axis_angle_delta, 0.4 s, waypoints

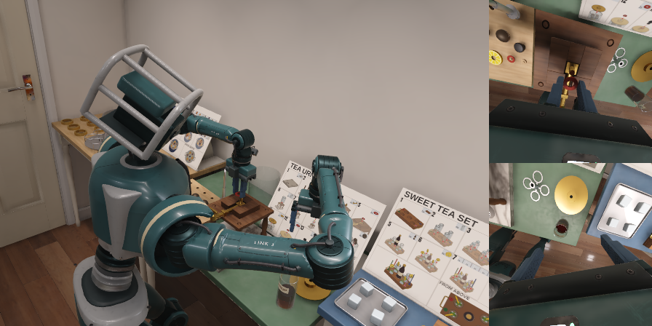R 439 -233 285, 0 1 -100, 67 -74 0, 110. L 409 126 222, 0 0 -100, 21 -98 0, 27. Base. Camera -192 -808 907, 49 74 -45, 85 -52 7

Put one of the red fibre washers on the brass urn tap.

right position: 0.0 0.0 0.0; rotation: 0.92 0.30 -0.24 0.4
left position: 1.3 0.3 -0.9; rotation: -0.20 -0.43 0.88 0.1; gripper: 2.4
base: 0.0 0.0 0.0
